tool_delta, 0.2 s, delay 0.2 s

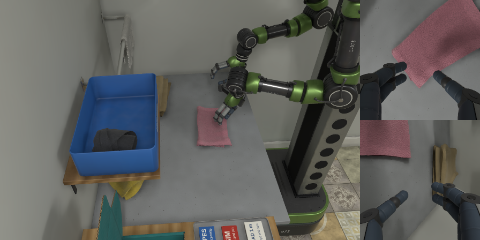R 152 870 1212, -76 64 -8, -65 -76 0, 40, tips 0 -29 146, 12 28 146, -12 28 147. L 157 897 960, -36 93 -4, 66 28 70, 45, tips 0 32 146, 12 -31 147, -12 -31 147. Base. Camera 1001, -2 68 73, 100 3 0

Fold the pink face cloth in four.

R470519504491495496501t500500500i500500500m500500500 L528505513493488464502t500500500i500500500m500500500 B500500500
